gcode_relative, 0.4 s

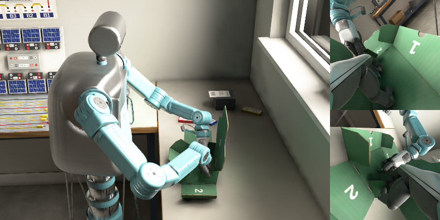R 476 -87 853, 36 2 -93, -2 100 1, 0, tips 19 37 106, 19 51 107, 6 45 62. L 445 24 804, 0 1 -100, -6 100 1, 32, tips 13 -15 107, 16 -79 108, 7 -43 74. Base. Camera 349 -1428 1898, -3 88 -48, 100 3 -2

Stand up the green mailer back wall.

T1 G91 G1 X-0.5 Y0.5 Z0.0 A0.1 B-2.2 C0.2 S0.5
T2 G91 G1 X-26.9 Y2.2 Z83.9 A-3.0 B1.8 C0.0 S31.5
T2 M100 (thumb) 1.6 -1.0 -0.8
T2 M100 (index) 0.6 1.1 -1.0
